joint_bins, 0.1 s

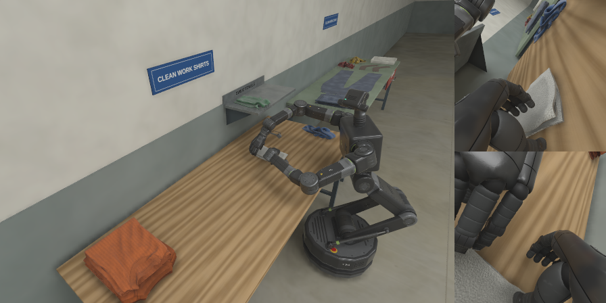R joints 107 26 -102 76 85 -57 -12, 644 -109 65, 17 -35 -92, 52 82 -22, 56, tips 15 11 125, 21 82 125, 4 83 125, -13 83 121, -28 85 109. L joints 78 26 -70 80 118 -59 -77, 527 -37 48, 13 -41 -90, 36 87 -35, 50, tips 15 -14 125, 21 -79 126, 4 -80 126, -12 -80 122, -27 -82 110. Torso joints 194. Base. Camera 548 1456 1045, 17 -83 -53, -98 -17 -5

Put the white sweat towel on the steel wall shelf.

131 130 127 138 119 128 148 150 128 128 128 128 128 128 128 128 128 128 128 128 128 128 128 130 130 129 129 128 125 130 133 128 128 128 128 128 128 128 128 128 128 128 128 128 128 128 128 128 128 128
